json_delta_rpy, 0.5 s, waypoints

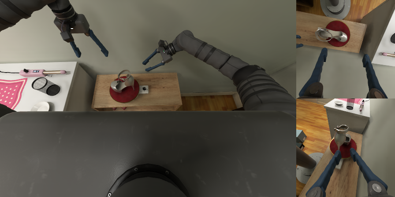R 503 9 260, -18 80 -58, 89 38 24, 32. L 469 280 398, 0 0 -100, -3 100 0, 124. Camera 76 0 780, 36 0 -93, 0 -100 0

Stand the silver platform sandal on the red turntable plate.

{"done": true}
